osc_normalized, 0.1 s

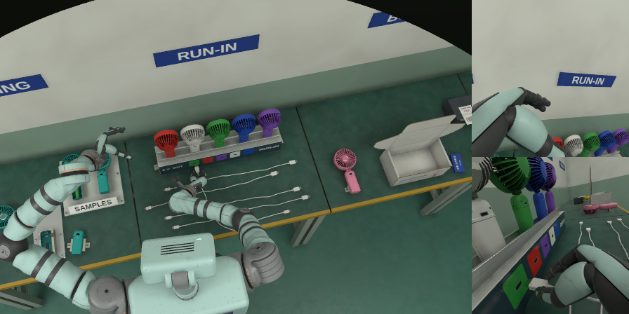R 539 -113 56, 82 -1 -57, -3 -100 -2, 5, tips 14 27 104, 13 51 106, 5 38 53. L 459 98 598, 8 -80 -59, -99 -12 1, 81, tips 13 10 103, 18 -89 104, 3 -89 105. Base. Camera -215 -59 1894, 39 -11 -91, -23 -97 2

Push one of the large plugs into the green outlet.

[0.000, 0.000, 0.000, 0.000, 0.000, 0.000, 1.00, 0.000, 0.000, 0.000, 0.000, 0.000, 0.000, 0.000, 0.000, 0.006, -0.001, -0.002, 0.000, 0.000, 0.000, 0.000, -1.00, 0.000, 0.000, 0.000, 0.000, 0.000, 0.000, 0.000, 0.000, 0.000, 0.000, 0.000, 0.000]
